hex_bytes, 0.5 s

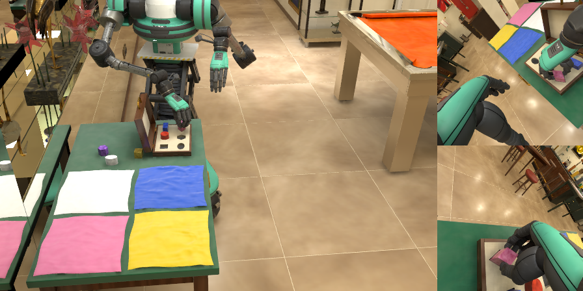R -163 953 1713, -3 100 -7, 85 -1 -52, 23, tips 15 28 124, 22 66 126, 4 67 125, -12 62 122, -27 63 109. L -15 799 1788, 0 100 0, 13 0 99, 96, tips 15 12 123, 21 -106 124, 4 -106 125, -13 -107 122, -28 -104 102. Base. Camera 1806, 0 53 85, 100 0 0

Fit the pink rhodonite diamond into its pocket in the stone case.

8057FF878800800800E84800800800800800800800800800800800800800800800800800800800800800000800800800800800800800800800800800800800800800800800800
